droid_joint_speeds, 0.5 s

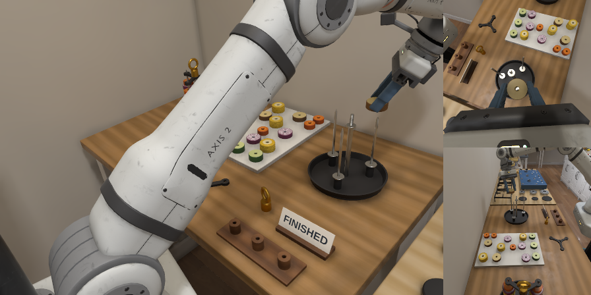R joints 0 46 60 24 93 52, 674 94 1066, -29 41 -87, 81 58 0, 42. Torso joints 500. Base. Camera 72 -319 1393, 39 76 -52, 85 -52 -11

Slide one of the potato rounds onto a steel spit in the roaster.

[0.02, 0.02, 0.00, 0.00, -0.01, -0.02, 0.65, 0.000, 0.000, 0.000, 0.000]
